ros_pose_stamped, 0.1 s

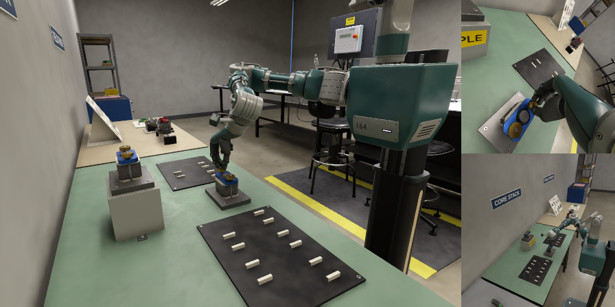R 450 -256 100, 0 0 -100, 24 -97 0, 6, tips 14 36 125, 24 57 125, 6 58 125, -10 40 66, -21 39 60. Base. Camera 780 460 390, -43 -85 -31, -89 46 -3
pose: {position: {x: 0.4499, y: -0.2558, z: 0.0997}, orientation: {x: -0.993, y: -0.122, z: 0.002, w: 0.000}}
gripper: {position: 0.0064}
thumb: {thumb_x: 0.0145, thumb_y: 0.0359, thumb_z: 0.1245}
index: {index_x: 0.0239, index_y: 0.0570, index_z: 0.1249}
middle: {middle_x: 0.0059, middle_y: 0.0576, middle_z: 0.1252}
ring: {ring_x: -0.0100, ring_y: 0.0400, ring_z: 0.0661}
little: {little_x: -0.0215, little_y: 0.0391, little_z: 0.0597}
base: {forward: 0.0000, left: 0.0000, turn_left: 0.000}

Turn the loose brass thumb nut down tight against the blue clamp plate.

pose: {position: {x: 0.4501, y: -0.2544, z: 0.0921}, orientation: {x: -0.994, y: 0.113, z: 0.006, w: -0.002}}
gripper: {position: 0.0094}
thumb: {thumb_x: 0.0146, thumb_y: 0.0365, thumb_z: 0.1244}
index: {index_x: 0.0254, index_y: 0.0627, index_z: 0.1265}
middle: {middle_x: 0.0055, middle_y: 0.0574, middle_z: 0.1261}
ring: {ring_x: -0.0100, ring_y: 0.0400, ring_z: 0.0654}
little: {little_x: -0.0213, little_y: 0.0391, little_z: 0.0597}
base: {forward: 0.0001, left: 0.0000, turn_left: 0.000}
